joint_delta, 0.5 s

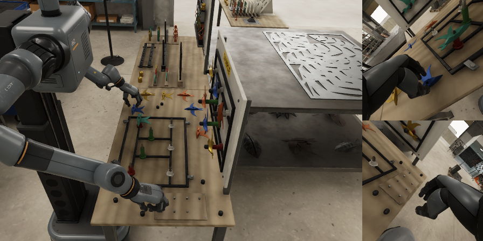R joints -31 90 -17 115 32 -13 47, 421 -442 131, 2 0 -100, 99 17 2, 26, tips 16 25 124, 25 68 125, 6 68 124, -13 40 66. L joints -56 32 -18 125 -13 -27 33, 252 290 38, 4 1 -100, -100 2 -4, 28, tips 17 -25 124, 26 -69 125, 6 -69 125, -13 -41 66. Torso joints 774. Base. Camera 485 -966 913, 3 79 -62, 100 -1 4

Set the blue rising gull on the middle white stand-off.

R500500500500500500500501t500500500i500500500m500500500r500500500 L522496491463504513494490t500495500i499505500m500505500r500500500 B500500500
